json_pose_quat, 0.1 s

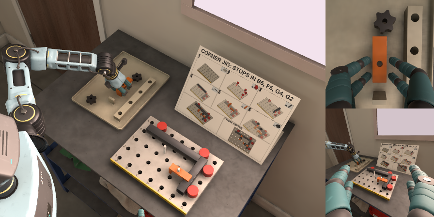R 439 -128 321, 31 94 -15, 95 -32 -2, 112, tips 19 -66 131, 19 66 131, -19 66 131, -19 -66 131. L 360 566 37, 22 22 -95, 71 -70 0, 34, tips 18 25 131, 19 -25 131, -19 -25 131, -19 26 131. Base. Camera 382 -401 1192, 10 58 -81, 99 -16 0
{"right": {"position": [0.439, -0.128, 0.321], "rotation": [0.388, -0.619, -0.436, -0.526], "gripper": 0.112, "thumb": [0.019, -0.066, 0.131], "index": [0.019, 0.066, 0.131], "middle": [-0.019, 0.066, 0.131], "ring": [-0.019, -0.066, 0.131]}, "left": {"position": [0.360, 0.566, 0.037], "rotation": [0.059, -0.912, -0.381, -0.144], "gripper": 0.034, "thumb": [0.018, 0.025, 0.131], "index": [0.019, -0.025, 0.131], "middle": [-0.019, -0.025, 0.131], "ring": [-0.019, 0.026, 0.131]}, "base": [0.000, 0.000, 0.000]}

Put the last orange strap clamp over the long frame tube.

{"right": {"rotation": [0.388, -0.618, -0.436, -0.526]}, "left": {"gripper": 0.025, "thumb": [0.018, 0.020, 0.131], "index": [0.019, -0.020, 0.131], "middle": [-0.019, -0.020, 0.131], "ring": [-0.019, 0.022, 0.131]}}
